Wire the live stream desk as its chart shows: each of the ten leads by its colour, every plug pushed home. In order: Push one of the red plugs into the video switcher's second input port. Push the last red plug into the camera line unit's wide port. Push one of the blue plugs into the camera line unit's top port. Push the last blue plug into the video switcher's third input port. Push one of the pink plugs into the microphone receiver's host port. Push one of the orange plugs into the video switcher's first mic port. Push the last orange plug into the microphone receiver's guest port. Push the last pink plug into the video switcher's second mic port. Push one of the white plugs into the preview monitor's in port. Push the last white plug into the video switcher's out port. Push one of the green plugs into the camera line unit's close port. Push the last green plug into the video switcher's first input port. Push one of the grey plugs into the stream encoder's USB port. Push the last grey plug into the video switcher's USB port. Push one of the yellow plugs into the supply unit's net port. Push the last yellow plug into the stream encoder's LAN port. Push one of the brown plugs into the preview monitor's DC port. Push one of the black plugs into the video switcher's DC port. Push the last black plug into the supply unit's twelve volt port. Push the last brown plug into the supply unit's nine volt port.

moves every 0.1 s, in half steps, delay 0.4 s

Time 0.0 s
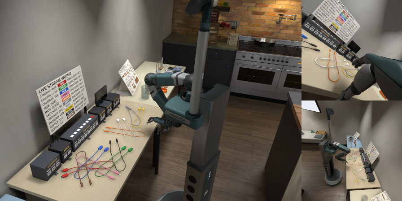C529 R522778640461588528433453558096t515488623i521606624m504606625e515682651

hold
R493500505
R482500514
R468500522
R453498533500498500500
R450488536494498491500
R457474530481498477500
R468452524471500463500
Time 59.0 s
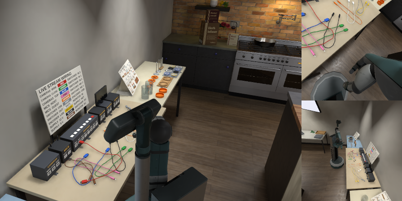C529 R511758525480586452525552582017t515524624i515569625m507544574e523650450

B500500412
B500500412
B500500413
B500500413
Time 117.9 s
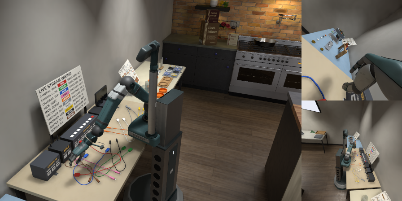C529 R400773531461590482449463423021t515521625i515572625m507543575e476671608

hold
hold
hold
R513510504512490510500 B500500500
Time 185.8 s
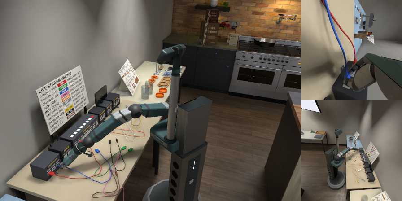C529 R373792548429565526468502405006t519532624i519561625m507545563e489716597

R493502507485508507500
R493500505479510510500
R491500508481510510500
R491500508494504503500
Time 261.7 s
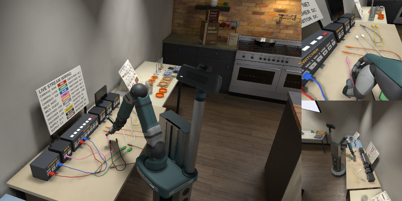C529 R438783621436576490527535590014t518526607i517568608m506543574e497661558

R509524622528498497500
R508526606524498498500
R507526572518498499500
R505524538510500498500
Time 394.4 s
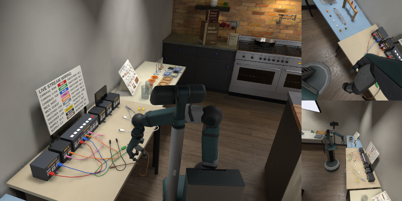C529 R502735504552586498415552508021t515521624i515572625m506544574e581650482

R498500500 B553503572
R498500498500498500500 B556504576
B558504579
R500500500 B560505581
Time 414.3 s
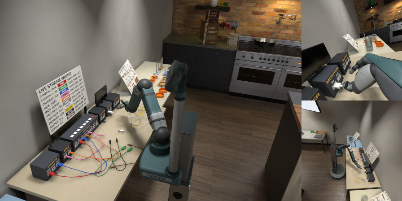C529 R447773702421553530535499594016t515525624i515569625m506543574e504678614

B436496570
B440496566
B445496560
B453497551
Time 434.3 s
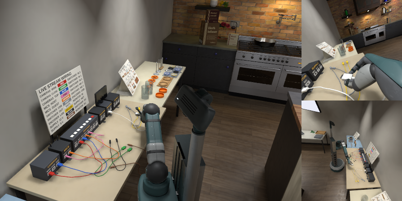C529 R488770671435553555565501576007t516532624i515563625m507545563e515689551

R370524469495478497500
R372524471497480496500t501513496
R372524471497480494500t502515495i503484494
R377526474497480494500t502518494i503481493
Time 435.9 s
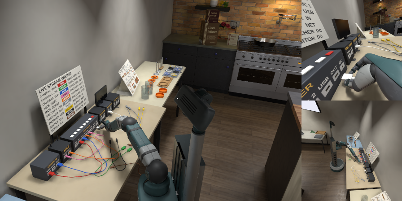C529 R415794656424562522531503595007t515531624i516562625m507545562e483714552

R487496508498500500500
R485496507
R487498507
R489500504500498500500
R487500505
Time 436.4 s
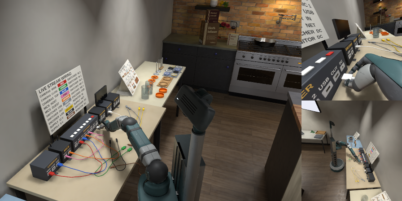C529 R414793657424561522531503595007t515531624i516562625m507546562e483714552

R488500502504498499500
R490498500508496499500
R489498498510496498500t503514496i502485495
R489500498t504516495i503483494
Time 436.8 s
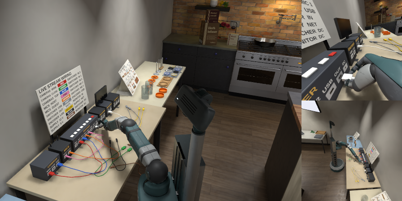C529 R411793658424562521530504595007t515531624i516562625m507546562e482717553

R490500500496500501500t504519494i503480493
R490500500484506503500t505521492i504478491
R490500500478508504500t505524491i505476490
R489500498480508504500t505525490i505474489
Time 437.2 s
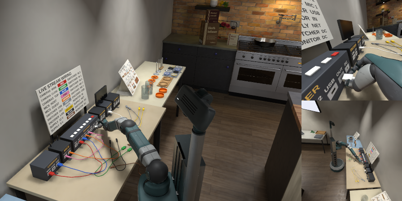C529 R410793658424561522528499596007t514532624i515562625m507546562e482719553

R487502498494502501500t505524491
R485498497508496499500t505523491i494473487
R486504499514492497500t509523491i502474488
R486504501514494497500
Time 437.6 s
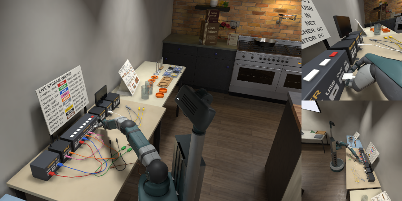C529 R410793658424562519532511594005t515533623i525562626m507546562e482719553

R482506501508496499500
R480504502t510525490i505476490
hold
hold
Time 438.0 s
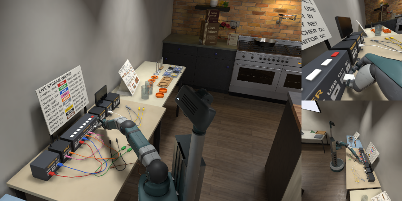C529 R409792658424562520529506595006t512532623i515562625m507546562e481720553

hold
R496502499t505515496i502486496
R502502498t500501500i500499500
Rt500498500i500502500
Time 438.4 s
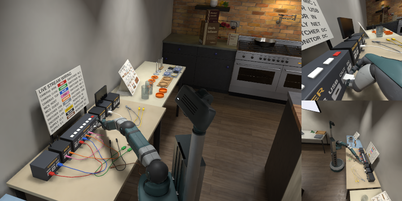C529 R408793659424561520528504596006t513532624i515561625m507546562e481721553

R500504498t500496500i500503500
Rt500495500i500503500
R500500500
R506488499i500502500
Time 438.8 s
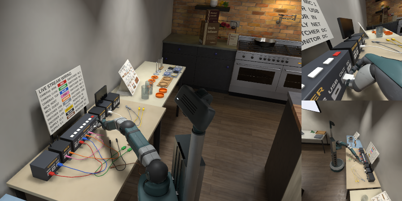C529 R408793658424561520528504596008t513531624i515563625m507546562e481720552

R514474497500502500500t501498500i500501500m500499502
R519456494i500501500m500499506
R524444489i500501500
R534448475504496489500t501499501m500500506
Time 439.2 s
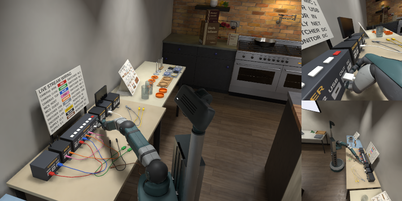C529 R408793658424562520528504596014t513527624i515566625m507546562e481720552

R546458461509486474500i500501500m500501504
R560474440516476456500m499501503
R572488419520466443500t501500500m499500502
R576496408523460437500m500500502
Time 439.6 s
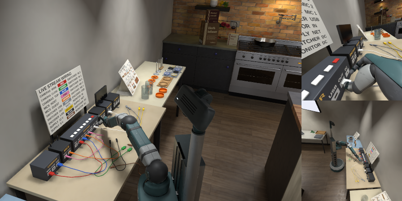C529 R413783656425562521529503596016t514525624i515568625m507544567e483710551

R578500406522456435500m500500502
R578504406522454435500m500500502
R578504406520454435500
R578506406518452436500m500499501
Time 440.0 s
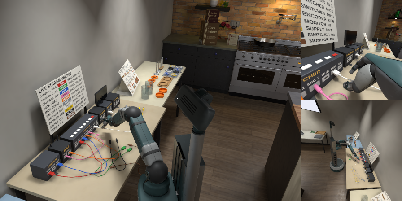C529 R428779642445582518507484598017t515525625i515569625m506545571e489691544

R578508404518450436500m500499501
R578510404519450437500
R578512406517450440500m500500501
R573518413516452444500
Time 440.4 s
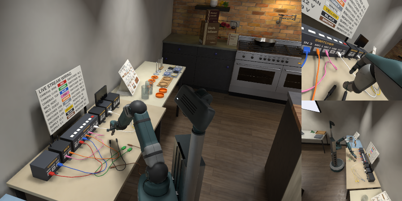C529 R446780622482596521464473590017t515525624i515569626m506545573e496675534

R566524427512458453500
R544526453506472468500
R522522478503486483500
R509516492
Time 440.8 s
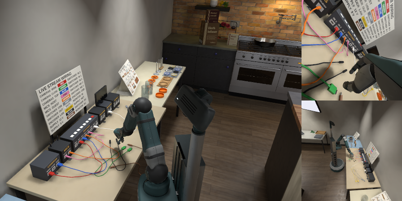C529 R464782602514593535426487566017t515525624i515569626m506544574e503665523

R504506497500498498500
hold
hold
R509520515496506501500t500497500i500503500
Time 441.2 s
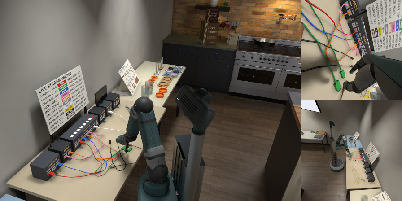C529 R472787594525587543414500551017t515525624i515569626m506544574e505662520

R518542529494512503500
R521558535495514505500t500497500
R520560533496512503500
R514546520498506502500
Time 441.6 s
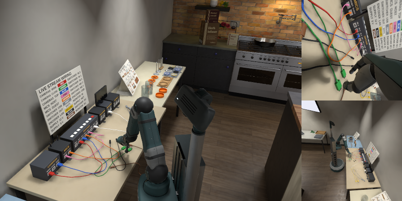C529 R473787594526587543414500551017t515525624i515569626m506544574e505663520

R508526509
R502512502
R500502502500500500500
hold
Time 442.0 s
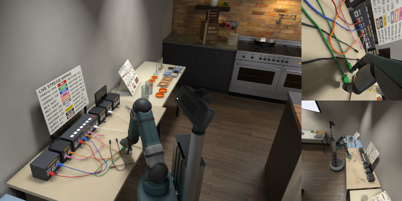C529 R477799600527589537419500559021t515521625i515572626m506544574e503670531

R500500500
Rt500506500i500495500
hold
Rt500506500i500495500
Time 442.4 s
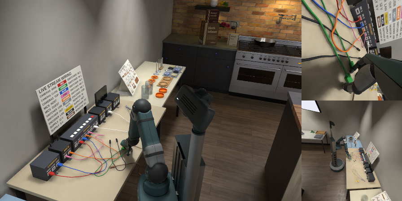C529 R478802601527589537420500559022t515521624i515572625m506544574e502673534

Rt500505500i500494500
Rt500505500i500494500
Rt500505500i500494500
Rt500504500i500494500
Rt501505498i501494498
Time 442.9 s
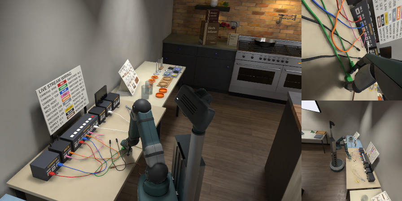C529 R478802601527589537420500559014t515526625i515568626m506544574e502673534

Rt502515495i503484494m500500497
Rt502523491i504476490
Rt501516495i502485495m500500497
Rt501512497i502489497m500500497
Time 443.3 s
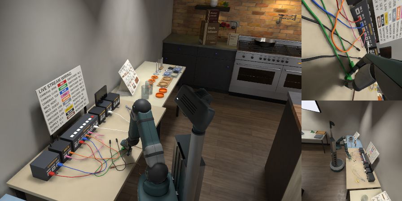C529 R478802601527589537420500559008t515530625i515563626m506544574e502673534

Rm500500497
Rm500500497
Ri502488496m500500497
hold
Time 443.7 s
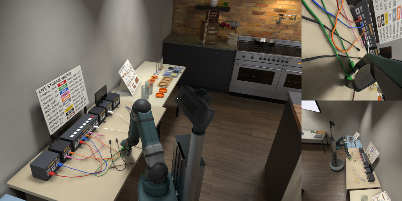C529 R478802601527589537420500559006t515531624i515561625m506544572e502673534

R500498500m500500497
R497488496
R495472493500498500500m500500497
R490448492
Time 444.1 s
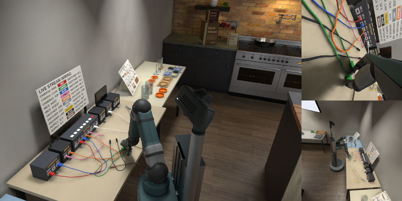C529 R478802601527589537420500559007t515531624i516562625m506544568e502673534

R489426494500498500500
R490406510502498500500m500501498
R491392526502500502500
R492384536504502501500
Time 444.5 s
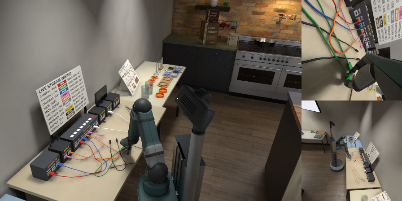C529 R477797600527589537419500559007t515531624i516561625m507544565e503671532

R494380536504502501500
R494376532509502502500
R493376526511500504500
R492376522513500506500
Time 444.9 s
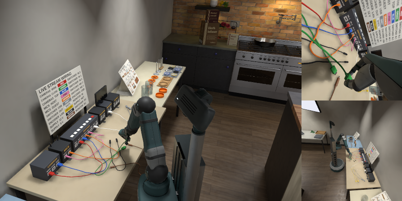C529 R474776603526588539419499558008t515531624i516561625m507545563e507661519

R492374520515500505500
R493374518518500507500
R493376516518500507500
R494376513516500507500
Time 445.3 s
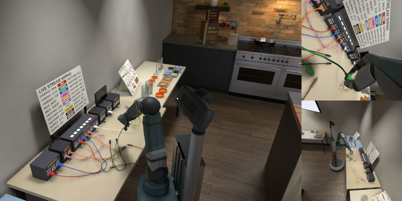C529 R473749610524586545419493558008t515531624i516561625m507545562e513655507

R496376509516500507500
R497374507518500507500
R498374502518500507500
R500374500517500505500
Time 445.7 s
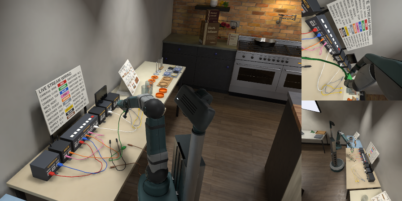C529 R471722614520581555420481556008t515531624i516561625m507545562e517652496

R500374500517500505500
R500374500518500507500
R500376500516500507500
R502376500516500507500t502513496i501489496
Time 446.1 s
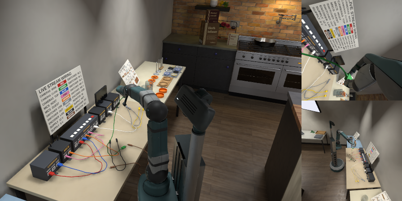C529 R470694615516575565421470553008t515531624i516561625m507545562e521651488

R502374500518500507500t502514496i502488496
R500372500518500507500t502517495i502485495
R500374500518500507500t503519494i503482494
R500376500518500507500t503522492i504480492
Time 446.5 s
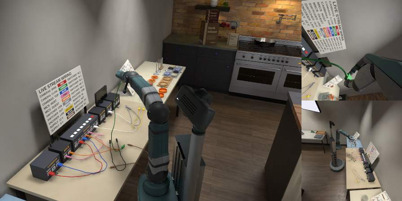C529 R470667616512567573422461549008t515531624i516561625m507545562e522650484

R500376500518500507500t503524491i504477491
R500374500518500507500t503526489i504475489
R498376498518500507500
R493378493518498507500
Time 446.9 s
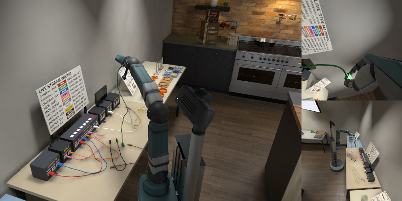C529 R470639616509558581425451544007t515531624i515561625m507545562e522650485

R484388481518496507500t504525490
R464418458513490504500
R445450433507484503500
R431476413502480502500
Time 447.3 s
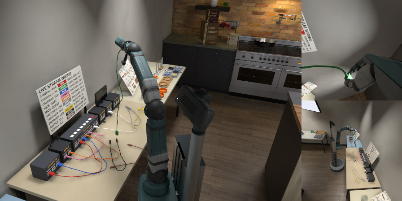C529 R470611616506548587427443537006t514532624i519562626m507545562e519651493

R426492400498476498500t507524490
R429498393493474495500
R432500389491474496500
R438500385491472494500t508525490i501474488
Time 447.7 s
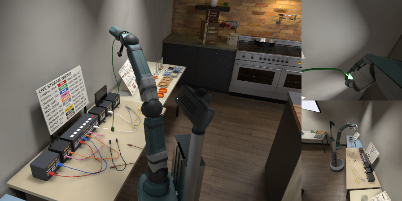C529 R461596605497542591426438526006t513533623i520561626m507545562e515652498

R443500380490472492500
R451500377490472492500
R456500376490470492500t504525490i505476490
R466498372490470490500
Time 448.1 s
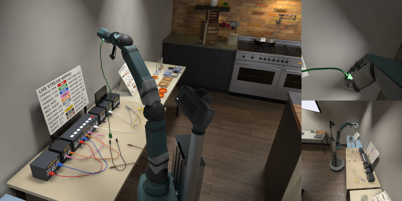C529 R446595583482546587420441514006t514533623i519562626m507545562e518651489

R474498371492470489500t500525490
R484498369492468491500
R490500372492468491500
R497500395494474491500
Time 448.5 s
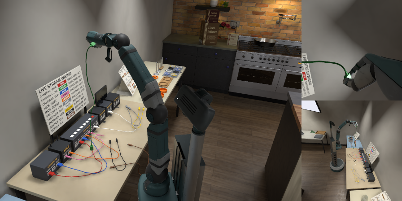C529 R436595557468553579415447501006t520532624i515561625m507545562e521650483

R497500427495480493500
R497502460t499525490
hold
Rt499522492i504478491
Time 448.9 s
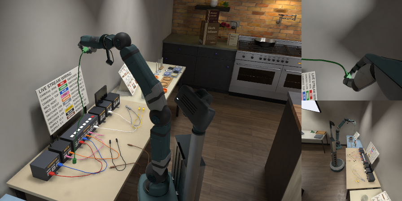C529 R434594530456558569413453484006t520532624i515561625m507545562e524650480

R497500496t498515496i502485495
R498500498t498511497i501489496
hold
Ri502489497
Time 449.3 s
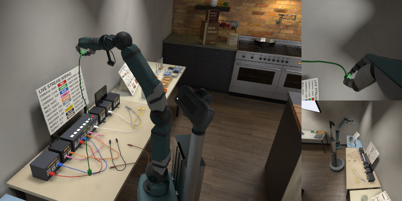C529 R433595523453560565413455480006t518532624i516561625m507545562e525650480

hold
hold
hold
hold
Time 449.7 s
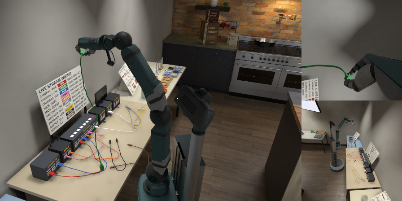C529 R433595523453561564413455480008t515531624i515561625m507545562e525650480

hold
hold
hold
hold
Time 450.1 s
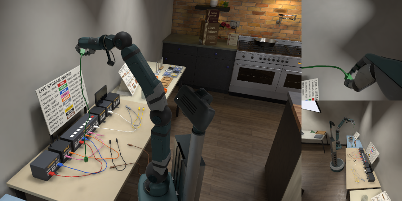C529 R433595523453561564413455480008t515531624i516562626m507545562e525650480

hold
hold
hold
hold
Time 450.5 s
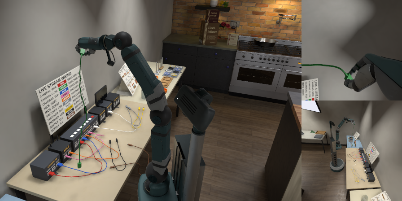C529 R433595523453561564413455480007t515531624i516562626m507545562e525650480

hold
hold
hold
Rt503512497
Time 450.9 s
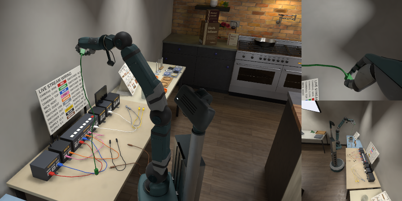C529 R433595523453561564413455480007t515531624i516562626m507545562e525650480

hold
hold
hold
hold
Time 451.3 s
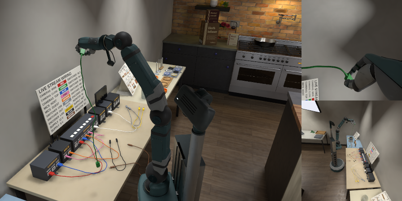C529 R433595523453561564413455480007t515531624i516562626m507545562e525650480

hold
hold
hold
hold
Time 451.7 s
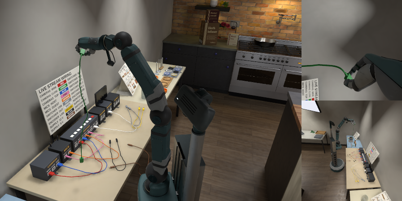C529 R433595523453561564413455480007t516531624i516562626m507545562e525650480

hold
hold
hold
hold
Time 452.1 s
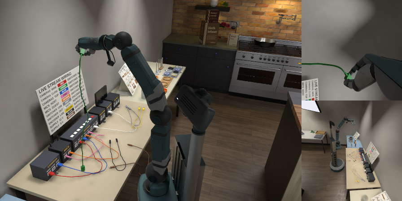C529 R433595523453561564413455480007t516531624i516562626m507545562e525650480

hold
Rt500511497
hold
hold
